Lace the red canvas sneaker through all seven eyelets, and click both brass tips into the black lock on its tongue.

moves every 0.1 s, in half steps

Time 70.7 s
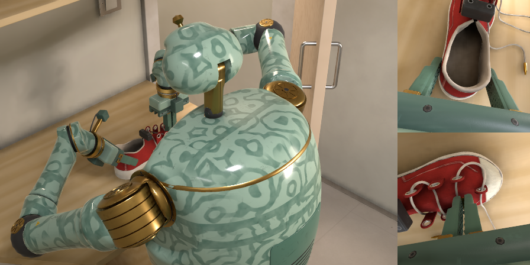C535 R477750599500600500571500570005e547682616 L449755575553567552570500429063e408732476

R486498515e487494499
R481488518e487494499
R485470516e490484497
R475464523e482478496
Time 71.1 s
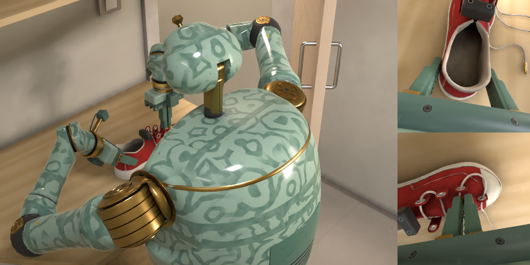C535 R474747602500600500571500570005e545679615 L449755575553567552570500429063e408732476

R456480542e462488495
R438512555e445506495
R428540554e431522493
R428562547e429536490
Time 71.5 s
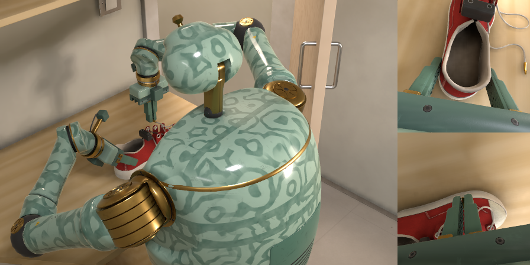C535 R460750613501600499571500570005e534680614 L449755575553567552570500429063e408732476

R432572542e426546487
R444570535
R463566527
R480546517
